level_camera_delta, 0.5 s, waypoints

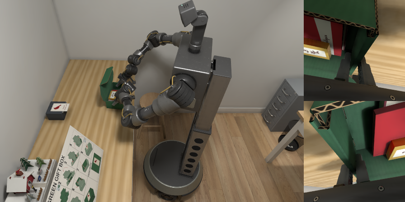R -227 1124 1287, -58 81 6, -9 0 -100, 8. L -225 1112 1067, -57 82 6, -9 1 -100, 16. Base. Camera 1976, 4 71 70, 100 -5 0

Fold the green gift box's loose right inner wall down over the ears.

R500503500500500499496 L477506500500499500497 B500500500
